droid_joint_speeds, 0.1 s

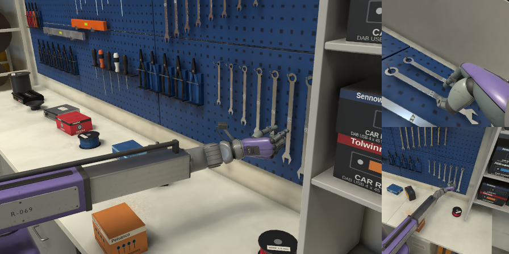R joints -84 87 274 63 32 33, 223 949 1233, -5 97 24, 100 5 0, 11, tips 15 26 122, 15 68 123, 6 37 87, -9 31 78, -18 32 71. Torso joints 709. Camera 896 107 1646, -75 55 -35, 60 80 -3

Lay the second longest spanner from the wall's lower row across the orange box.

[-0.01, 0.00, 0.024, 0.01, 0.01, -0.01, 0.88, 0.000, 0.000, 0.000, 0.000, 0.000, 0.000, 0.000, 0.000, 0.000, 0.000, 0.000, 0.000, 0.000, 0.000, 0.000, 0.000]
